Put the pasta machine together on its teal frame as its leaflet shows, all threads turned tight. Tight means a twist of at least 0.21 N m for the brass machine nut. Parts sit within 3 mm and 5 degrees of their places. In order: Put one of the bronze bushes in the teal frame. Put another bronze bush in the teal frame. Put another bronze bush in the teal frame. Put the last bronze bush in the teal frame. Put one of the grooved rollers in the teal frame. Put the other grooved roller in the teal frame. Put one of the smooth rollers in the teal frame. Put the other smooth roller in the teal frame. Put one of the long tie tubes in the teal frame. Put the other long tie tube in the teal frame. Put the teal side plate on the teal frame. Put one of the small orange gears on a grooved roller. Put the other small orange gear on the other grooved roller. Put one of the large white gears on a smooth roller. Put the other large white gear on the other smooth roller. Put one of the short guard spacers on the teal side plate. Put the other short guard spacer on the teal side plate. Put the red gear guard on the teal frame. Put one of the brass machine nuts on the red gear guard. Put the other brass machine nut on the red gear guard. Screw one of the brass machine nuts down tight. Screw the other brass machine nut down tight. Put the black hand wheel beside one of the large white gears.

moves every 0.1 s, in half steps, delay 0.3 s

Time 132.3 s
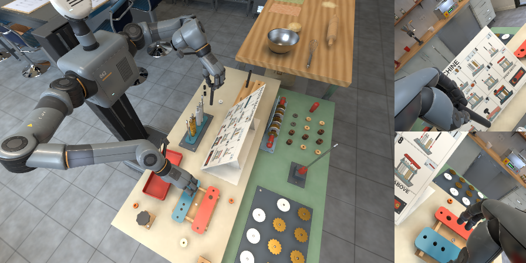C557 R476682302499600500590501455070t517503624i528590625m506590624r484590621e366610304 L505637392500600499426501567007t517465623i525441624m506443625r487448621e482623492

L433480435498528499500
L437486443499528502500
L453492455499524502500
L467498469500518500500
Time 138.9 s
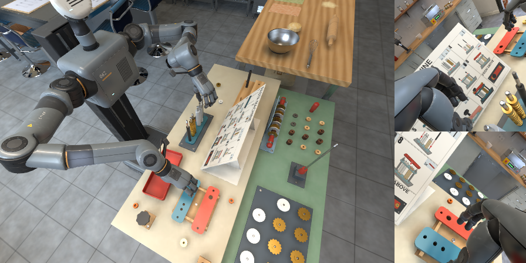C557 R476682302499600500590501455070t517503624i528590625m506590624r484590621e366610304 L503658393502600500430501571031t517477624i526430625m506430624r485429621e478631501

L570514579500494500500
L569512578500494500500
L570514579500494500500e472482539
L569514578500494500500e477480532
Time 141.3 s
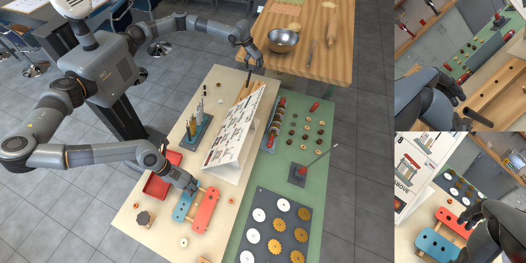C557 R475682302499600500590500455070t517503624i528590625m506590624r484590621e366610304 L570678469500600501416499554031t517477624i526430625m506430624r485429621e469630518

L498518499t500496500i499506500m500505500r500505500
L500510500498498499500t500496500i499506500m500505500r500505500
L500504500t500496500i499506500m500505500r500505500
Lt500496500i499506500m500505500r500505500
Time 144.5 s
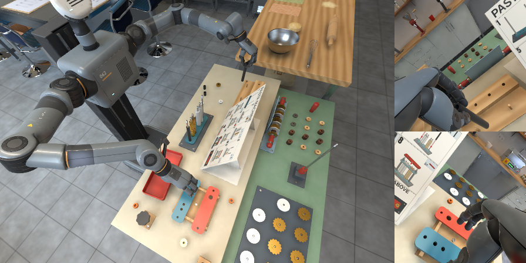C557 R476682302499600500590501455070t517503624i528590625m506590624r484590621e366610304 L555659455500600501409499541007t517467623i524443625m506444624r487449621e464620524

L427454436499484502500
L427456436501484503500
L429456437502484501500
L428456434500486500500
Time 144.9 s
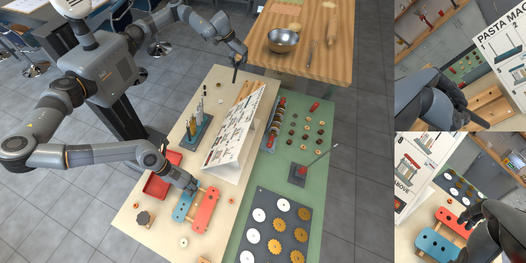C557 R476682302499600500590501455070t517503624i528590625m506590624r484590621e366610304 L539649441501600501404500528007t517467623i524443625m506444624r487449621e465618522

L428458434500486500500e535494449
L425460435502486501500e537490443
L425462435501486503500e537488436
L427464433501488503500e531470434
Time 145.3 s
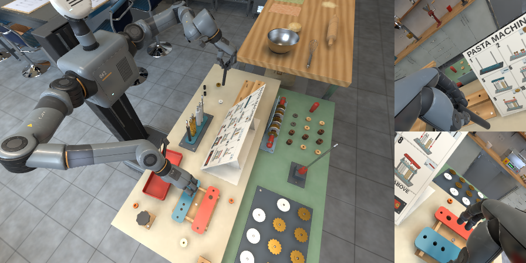C557 R476682302499600500590501455070t517503624i528590625m506590624r484590621e366610304 L523639427501600500401501516007t517467623i524443625m506444624r487449621e472618513

L432474439500492500500e518452443
L441482447500496500500e509448453
L454490461e503458469
L470498473e500468478
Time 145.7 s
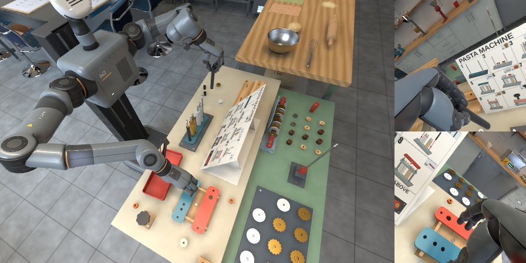C557 R476682302499600500590501455070t517503624i528590625m506590624r484590621e366610304 L507631412500600501400500506007t517467623i524443625m506444624r487449621e478611500

L484506485500498500500e499480490
L494510494t501491498i499507498m500504499e499490494
L498508499e499496502
Lm500504498
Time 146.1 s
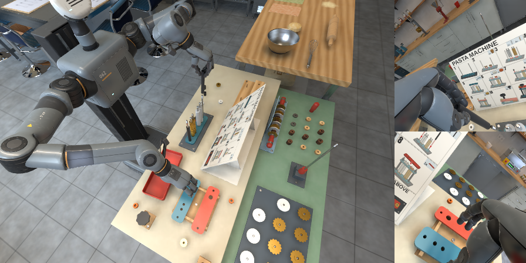C557 R475682302499600500590500455070t517503624i528590625m506590624r484590621e366610304 L498630404500600501400500505007t517467623i524443625m506444624r487449621e479604494

hold
hold
L501502498
L503506499
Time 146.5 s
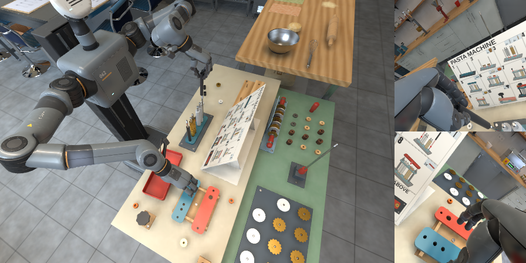C557 R476682302499600500590500455070t517503624i528590625m506590624r484590621e366610304 L498631404500600501400500504007t517467624i524443625m506444625r487449621e479603494

L503506499
L502506501
L499506502
L499506502
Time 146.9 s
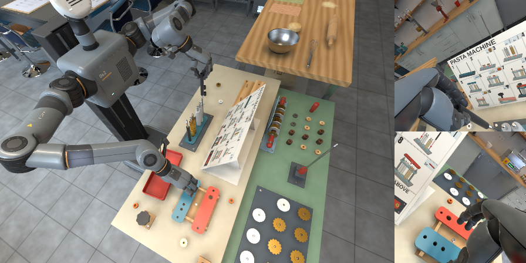C557 R476682302499600500590501455070t517503624i528590625m506590624r484590621e366610304 L498632404500600501400500504008t517468624i524443625m506444624r487449621e479604494

hold
L500504500t502489497i499507497m500503499
Lt502487497i499508497
Lt502486495i499509496m500504498
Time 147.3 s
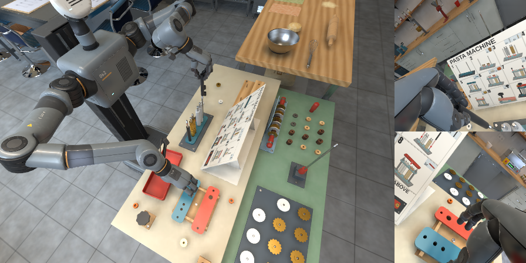C557 R475682302499600500590500455070t517503624i528590625m506590624r484590621e366610304 L498633404501600501400501504007t517468624i524443625m506444624r487449621e479604495

Lt502485495
L500500500
L500496500t502486496
L500492500t502489497i499509497m500504499
L500492500t501491498i499507498m500503499
hold
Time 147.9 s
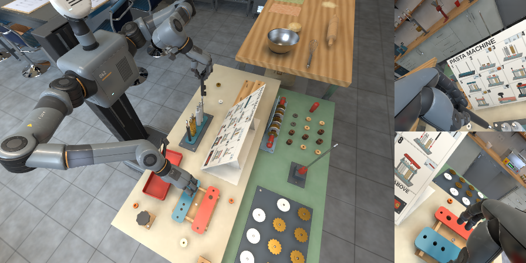C557 R475682302499600500590500455070t517503624i528590625m506590624r484590621e366610304 L498633404500600501400500504007t517467623i524443624m506444624r487449621e479604494

hold
Lt501490497
hold
hold
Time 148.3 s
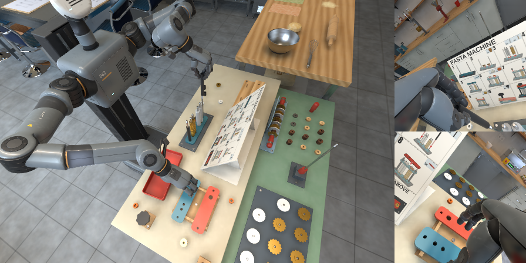C557 R475682302499600500590500455070t517503624i528590625m506590624r484590621e366610304 L498632404500600501400500504008t517467624i524443625m506444625r487449621e479604494

L498502499
L497506498
L497508501
L499508502
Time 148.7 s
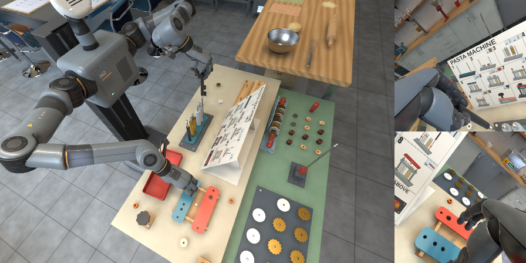C557 R476682302499600500590500455070t517503624i528590625m506590624r484590621e366610304 L498632404500600501400500504007t517467624i524443625m506444625r487449621e479604494

L500504500
hold
hold
L498506503498500499500
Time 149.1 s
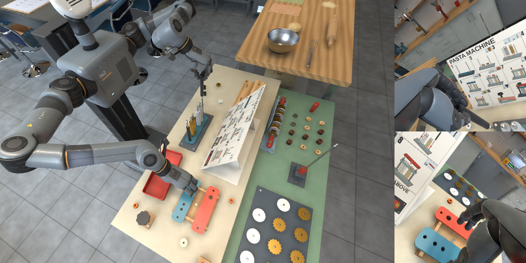C557 R476682302499600500590500455070t517503624i528590625m506590624r484590621e366610304 L498634404500600501400500504007t517467624i524443625m506444625r487449621e479604494

L497514505497500498500
L498524503
L499536502
L500550500
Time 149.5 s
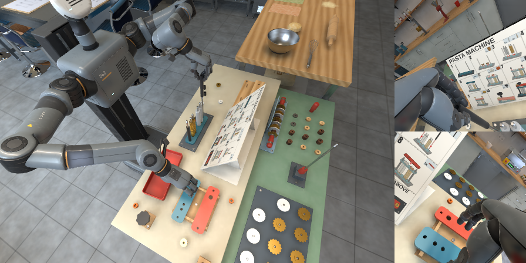C557 R476682302499600500590501455070t517503624i528590625m506590624r484590621e366610304 L497635404501600500400501504007t517467624i524443625m506444625r487449621e479605495

L500560500
L500570500e502524511
L499576502e502526508
L499578502e503528507
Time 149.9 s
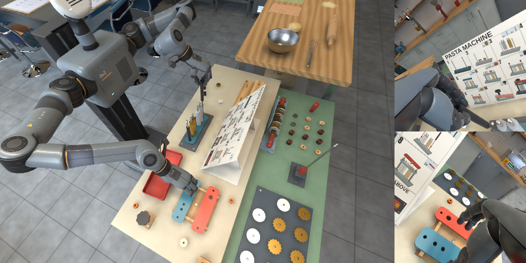C557 R476682302499600500590501455070t517503624i528590625m506590624r484590621e366610304 L497646404501600499400501504007t517467624i524443625m506444625r487449621e479609497

L500578500
L498574499
L498570499
L499560502
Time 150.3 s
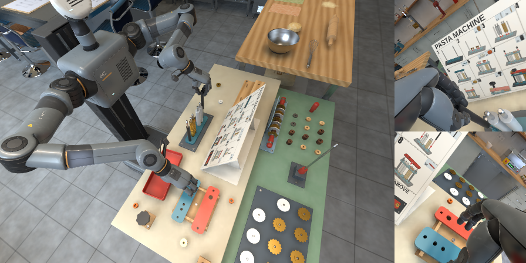C557 R476682302499600500590500455070t517503624i528590625m506590624r484590621e366610304 L497663404501600500400501504007t517467624i524443625m506444625r487449621e480616497

L499546502t501493498i500506498m500502499
L500532500t500498499i500502499m500501499
L500522500t500501500i500499500m500499500r500499500
Lt500501500i500498500m500498500r500498500
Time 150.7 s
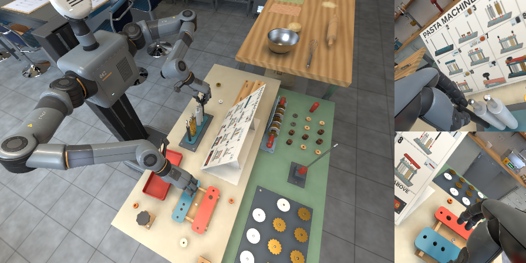C557 R476682302499600500590501455070t517503624i528590625m506590624r484590621e366610304 L497676404501600500400501504008t517467624i524443625m506444625r487449621e481622497

L500502500t500501500i500498500m500498500r500497500
Lt500502500i500498500m500497500r500497500
Lt500505500i501493500m500492500r499493500
Lt500507500i501491500m500490500r499490499
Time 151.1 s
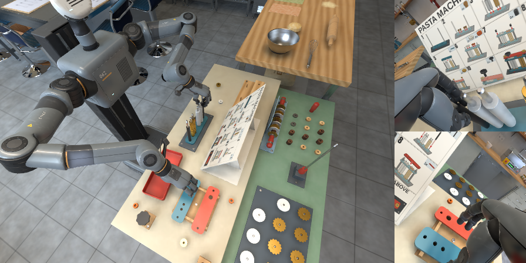C557 R476682302499600500590501455070t517503624i528590625m506590624r484590621e366610304 L497679404501600499400501504012t516469624i525441625m506442625r487447621e481624497

Lt500504500
Lr499490500
hold
hold
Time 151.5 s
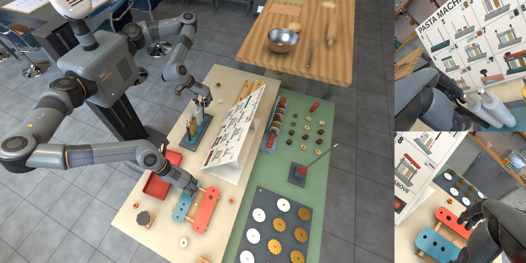C557 R476682302499600500590501455070t517503624i528590625m506590624r484590621e366610304 L497679404501600499400501504026t516475624i525432625m506432624r486438620e481624497

hold
hold
R502512494 L500484500
R501528487 L500466500
R500546478503498499500 L500452500e500474504
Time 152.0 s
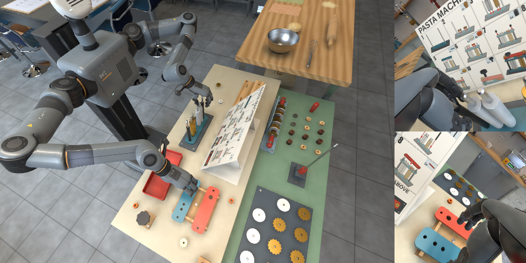C557 R476682302499600500590500455070t517503624i528590625m506590624r484590621e366610304 L497679404501600499400501504028t516475624i525431625m506431625r485431621e481624497

R501558472 L500446500e498470506
R502562471500498500500 L498444499e498472506
R504560472 L500446500500502500500e497474505
R504544479 L502450504500506500500
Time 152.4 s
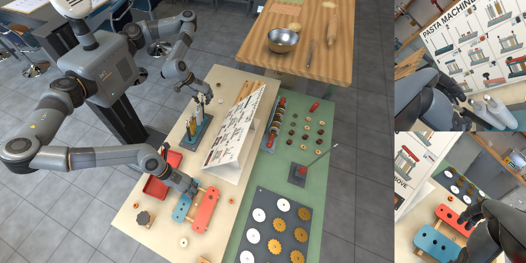C557 R476689299499600501590501456070t517503624i528590625m506590624r484590621e368614303 L497671404502600499400502504028t516475624i525431625m506431625r485431621e480619497

R500530486 L505458510502510501500
R500516493 L516472523502514501500
L528488535500516500500
L536506547499512502500
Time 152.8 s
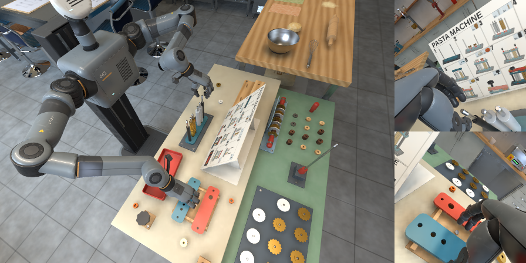C557 R477701293499600501590501457070t517503624i528590625m506590624r484590621e371619303 L497660405501600499400502508028t516475624i525431625m506431624r485431621e479614500

R499498502 L542522553499506502500
L549534560500504500500
L553544565
L555548569500504500500
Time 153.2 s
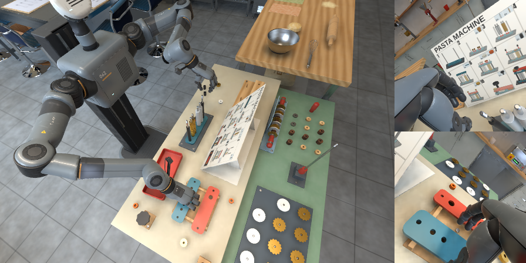C557 R477702293499600501590501457070t517503624i528590625m506590624r484590621e371619303 L504658413500600499401501517028t516475624i525431625m506431624r485431621e473613511

L556548572500506500500
L556548572500510500500
L555548569500512500500
L551544564500512500500
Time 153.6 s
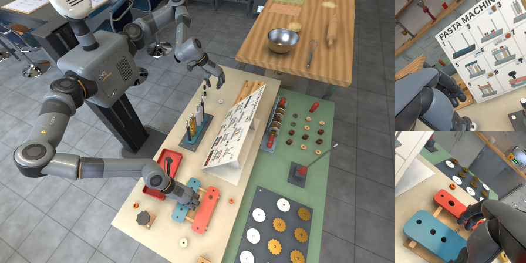C557 R476702293499600501590501457070t517503624i528590625m506590624r484590621e371619303 L516668428500600500402500521028t516475624i525431625m506431624r485431621e464613522

L547538557500512500500
L537530543500508500500
L524520530500504500500
L512510515
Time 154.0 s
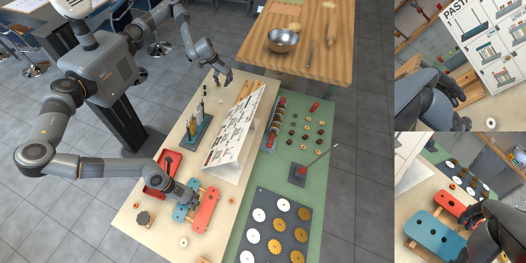C557 R477702293499600501590501457070t517503624i528590625m506590624r484590621e371619303 L527678442500600500404500529028t516475624i525431625m506431624r485431621e458612528

hold
hold
hold
hold
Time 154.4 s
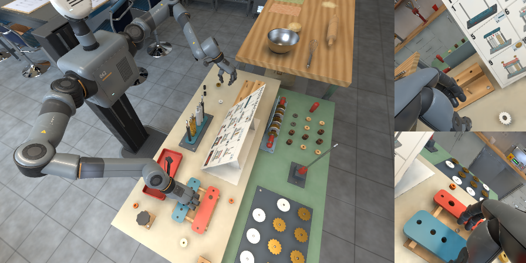C557 R477702293499600501590501457070t517503624i528590625m506590624r484590621e371619303 L532682448499600500405499532028t516475624i525431625m506431624r485431621e458612528

hold
Lt500504501i500495502m500498501r500501500
Lt500515502i502482502m500488502r501511495
Lt500528501i502474501m500475502r502527475
Lt501531498i503470497m500468500r501526459
Lt501523496i502480496m500474498r500515457
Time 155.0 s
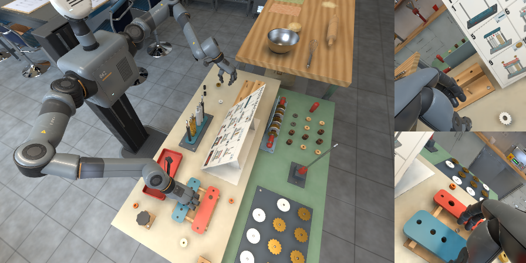C557 R476702293499600501590501457070t517503624i528590625m506590624r484590621e371619303 L532682448500600500405500532032t516477624i526428626m506430625r486432620e458612528

Lr500504474
Lr500499488
Lr500500495
Lt500501500
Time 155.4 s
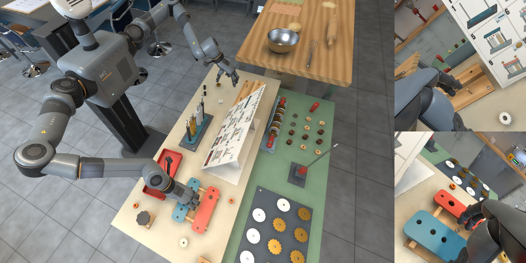C557 R477702293499600501590501457070t517503624i528590625m506590624r484590621e371619303 L532682448500600500405500532096t517510623i529397624m506396626r487460575e458612528

hold
hold
R500502500 Li500499500
R500508500 Lt500494502i500504500m500506500
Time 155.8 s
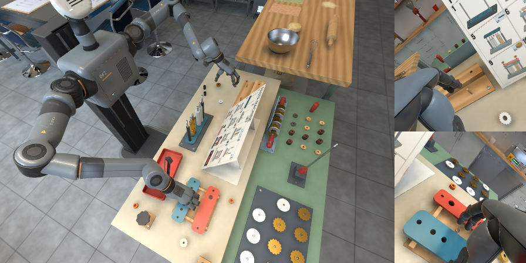C557 R477702293499600501590501457070t517503624i528590625m506590624r484590621e371619303 L532682448500600500405500532096t517513622i529398625m506393625r487460567e458612528

R498516499t500503500i500496500m500497500r500497500 Lt500489502i499510500m500511500
R498522499498498499500t500505500i499494500m500495500r500495500 Lt500488502i499511500m500512500
R500522500t500505500m500495500r500495500 Lt500489500i499510500m500512500
R500522500t500505500i500495500m500495500r500495500 Lt500490500i499511500m500512500
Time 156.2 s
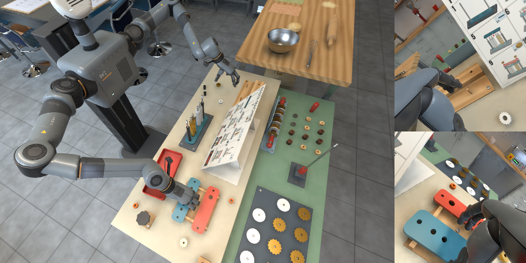C557 R476704293499600501590501457070t517503624i527590625m506590624r484590621e372620303 L532682448500600500405500532095t517510623i528401625m506397625r487460567e458612528

R500518500t500501500i500499500m500499500r500496500 Lt500491500i499511500m500512500
R500510500t500507500i500495500m500498500 Lt500489500i499510500m500512500
Rt500501500i500499500m500499500 Lt500490500i500504500m500511500
Rt500507500i500495500m500497500r500496500 Lt500491500i500505500m500505500
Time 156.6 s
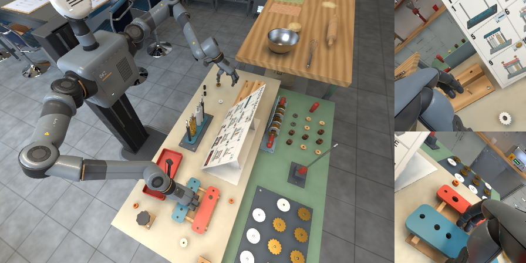C557 R476708293500600500591500457058t517509624i527583625m506584624r484584621e372623303 L532682448500600500405500532065t517495624i527415625m506413625r487460567e458612528

Rt501513499i499493500m500496500r500495500 Lt500502500i500502500
Rt501518498i499490499m500495499 Lt500498499i500506499m500503499r500499499
Lt499499500i500502500m500502500
Rt501519497i499488498m500494499 Lt500495500m500502500
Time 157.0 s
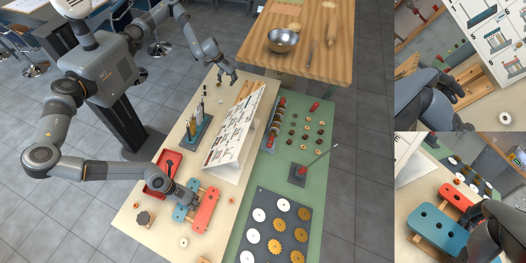C557 R476709293500600500590500457053t517512624i527581625m506582624r484581621e372623303 L532682448500600500405500532045t517484624i526423625m506424625r487460567e458612528

Lt500497500i500501500m500501500
Ri499489499 Lt501489498i500505499m500505499r500500498
Lt500498500i500500499m500501500r500500501
R500498500 Li500498500m500499500
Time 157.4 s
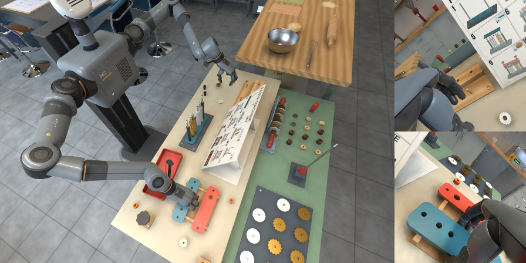C557 R476709293500600500591500457051t517513624i527580625m506580624r484580621e372623303 L532682448500600500405500532041t517483624i526426625m506426625r487459566e458612528

R500492500
R500486500
R500482500e502482501
R500480500e502482501
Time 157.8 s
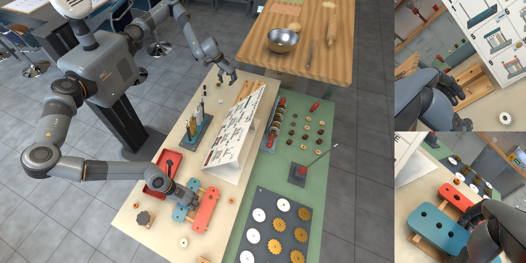C557 R476709293500600500590500457051t517513623i527580625m506580624r484580621e372623303 L532682448500600500405500532036t517479624i526426624m506427624r487459567e458612528

R501478503e494490501 Le501494498
R500478507e496494500
R502474516e497486501
R505468529e497488501
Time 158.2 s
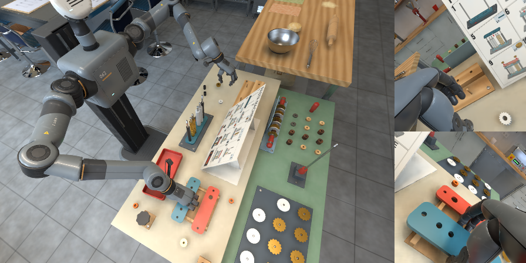C557 R476706293500600500590500457051t517513623i527580625m506580624r484580621e372620303 L532682448500600500405499532038t517480624i526426624m506426624r487459567e458612528

R506456549e499482502
R508444565e499480502
R509436575e505480503
R509434578e505476503
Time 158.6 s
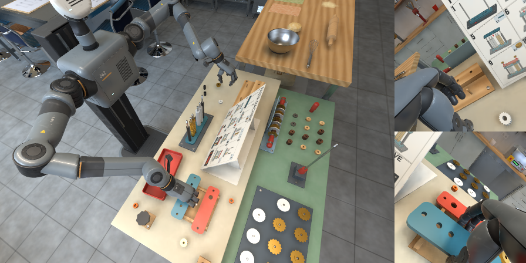C557 R477700297500600500590500457051t517513623i527580625m506580624r484580621e371617303 L532682448500600500405500532038t517480624i526426624m506426624r487459567e458611528

R511434579502500501500e516478505
R512436581e520480506
R512436581e522478507
R512434581e530478510
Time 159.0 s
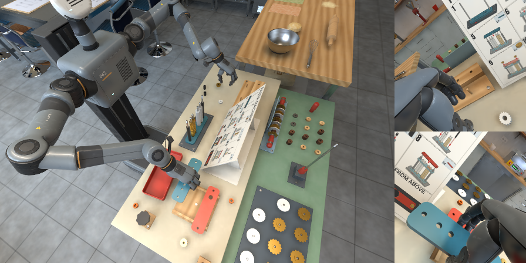C557 R479686314500600500590500457051t517513623i527580625m506580624r484580621e372612304 L532682448500600500405500532038t517480624i526426624m506426624r487459567e458611528

R510436580e531478511
R510440583e537480512
R511442586e542478516
R512446589e547476519
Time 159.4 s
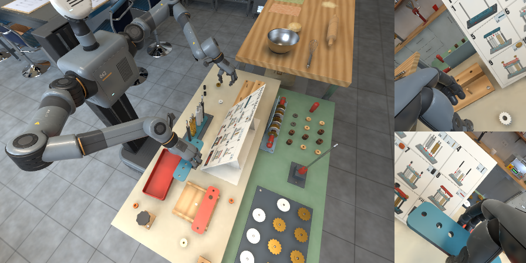C557 R482672331500600501590500457051t517513623i527580625m506580624r484580621e378608306 L532682448500600500405500532038t517480624i526426624m506426624r487459567e458611528

R511452593e551476524
R510458595
R511468598
R510480599
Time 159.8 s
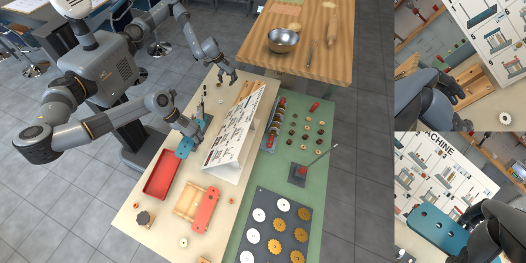C557 R484660351500600501590501457051t517513623i527580625m506580624r484580621e388603310 L532682448500600500405500532038t517480624i526426624m506426624r487459567e458611528

R507496595
R507504588500498500500e560492544
R506510571
R504512553
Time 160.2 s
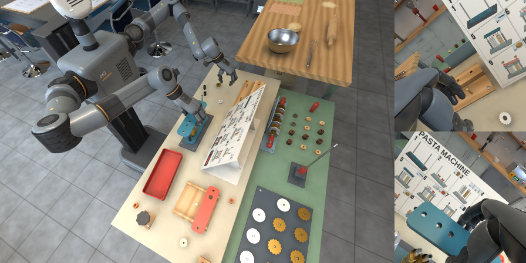C557 R487655372499600501590501457051t517513623i527580625m506580624r484580621e402601317 L532682448500600500405500532038t517480624i526426624m506426624r487459567e458611528

R500516529
R499516509
R499512502500500500500
hold
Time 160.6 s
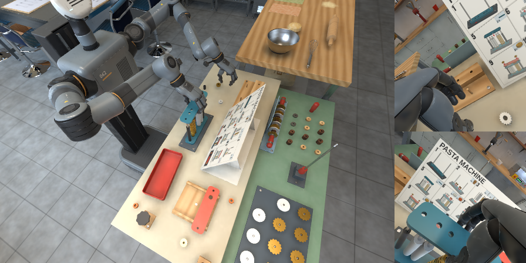C557 R488657386499600501591501458051t517513623i527580625m506580624r484580621e410601324 L532682448500600500405500532038t517480624i526426624m506426624r487459567e458611528

hold
hold
R500502500
R501506498
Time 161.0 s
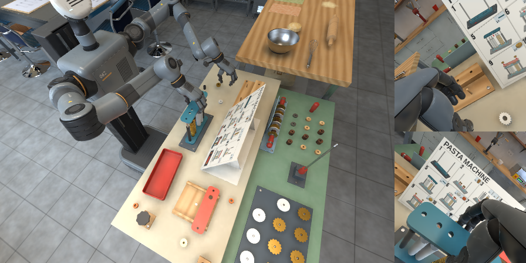C557 R488660387499600501591501458051t517513623i527580625m506580624r484580621e411602324 L532682448500600500405500532038t517480624i526426624m506426624r487459567e458611528

R501508498
R500508500
hold
hold
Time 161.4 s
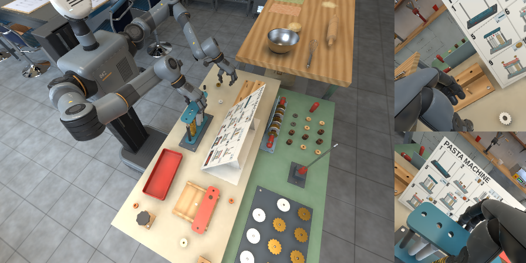C557 R488661387499600501591501458051t517513623i527580625m506580624r484580621e411602324 L532682448500600500405500532038t517480624i526426624m506426624r487459567e458611528

hold
R500508500
R500518500
R500518500
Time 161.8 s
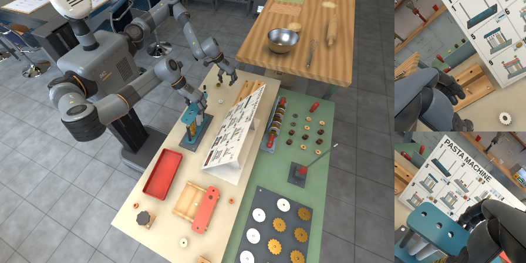C557 R488662387499600501591501458051t517513623i527580625m506580624r484580621e411603324 L532682448500600500405500532038t517480624i526426624m506426624r487459567e458611528

R500514500
R498512499
R498508499
R500506500
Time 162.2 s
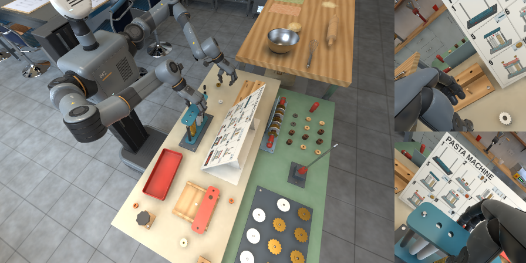C557 R488665387499600501591501458051t517513623i527580625m506580624r484580621e412605324 L532682448500600500405500532038t517480624i526426624m506426624r487459567e458611528

R500506500
hold
hold
hold
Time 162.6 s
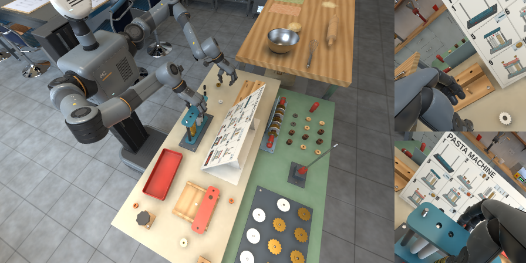C557 R488667387499600501591501458051t517513623i527580625m506580624r484580621e412606324 L532682448500600500405500532038t517480624i526426624m506426624r487459567e458611528

R500508500
R500516500e503502502
R500522500e503504502
R498524499t501514499i500492499m500496500
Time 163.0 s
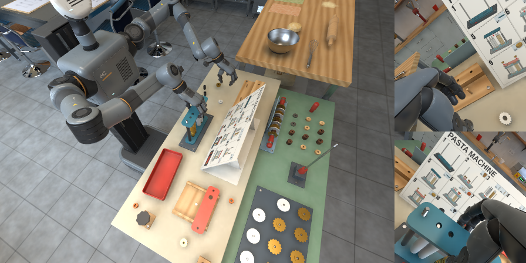C557 R488669387499600501591501458051t517513623i527580625m506580624r484580621e412606324 L532682448500600500405500532038t517480624i526426624m506426624r487459567e458611528

R498520499t500505500i500497500m500499500r500499500
R500514500t500499500i500501500m500501500r500501500 L500498500
Rt500499500i500502500r500502500
Rt500499500i500502500m500502500r500503500
